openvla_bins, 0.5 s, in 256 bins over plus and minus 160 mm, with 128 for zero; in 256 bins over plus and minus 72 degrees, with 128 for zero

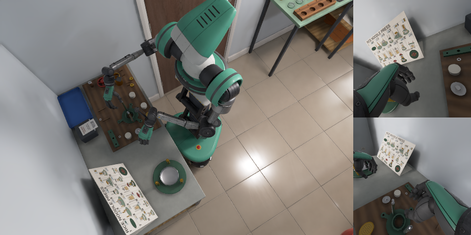R -377 -87 1563, 40 54 74, -49 81 -32, 34, tips 15 22 125, 21 71 125, 4 71 125, -12 72 121, -27 74 109. L -201 124 1537, 2 36 93, 51 -81 30, 34, tips 15 -22 124, 21 -71 125, 4 -71 125, -12 -72 122, -28 -74 109. Base. Camera 1609, -5 -39 -92

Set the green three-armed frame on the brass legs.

119 93 155 115 155 139 90 128 128 128 128 128 128 128 128 128 128 128 128 128 128 128 94 75 154 143 104 134 89 128 128 128 128 128 128 128 128 128 128 128 128 128 128 128 128 128 128
